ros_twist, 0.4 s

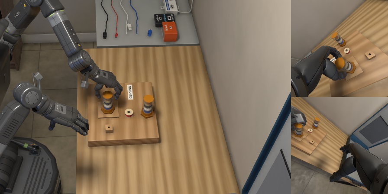R 460 -243 307, 0 0 -100, 99 17 0, 96, tips 15 -12 123, 21 106 124, 4 106 125, -13 107 122, -28 104 102. L 548 56 143, 0 0 -100, -98 -18 0, 56, tips 15 -11 124, 24 -82 125, 6 -83 126, -10 -40 66, -21 -39 59. Camera 747 -1055 1467, -2 65 -76, 99 10 5

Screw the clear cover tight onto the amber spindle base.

right_twist: {linear: {x: 0.001, y: -0.001, z: 0.000}, angular: {x: 0.00, y: 0.00, z: 0.00}}
right_gripper: {position: 0.096}
right_thumb: {thumb_x: 0.000, thumb_y: 0.000, thumb_z: 0.000}
right_index: {index_x: 0.000, index_y: 0.000, index_z: 0.000}
right_middle: {middle_x: 0.000, middle_y: 0.000, middle_z: 0.000}
right_ring: {ring_x: 0.000, ring_y: 0.000, ring_z: 0.000}
right_little: {little_x: 0.000, little_y: 0.000, little_z: 0.000}
left_twist: {linear: {x: 0.001, y: -0.002, z: 0.001}, angular: {x: -0.01, y: 0.00, z: 1.95}}
left_gripper: {position: 0.057}
left_thumb: {thumb_x: 0.000, thumb_y: 0.000, thumb_z: 0.000}
left_index: {index_x: 0.000, index_y: 0.000, index_z: 0.000}
left_middle: {middle_x: 0.000, middle_y: 0.000, middle_z: 0.000}
left_ring: {ring_x: 0.000, ring_y: 0.000, ring_z: 0.000}
left_little: {little_x: 0.000, little_y: 0.000, little_z: 0.000}
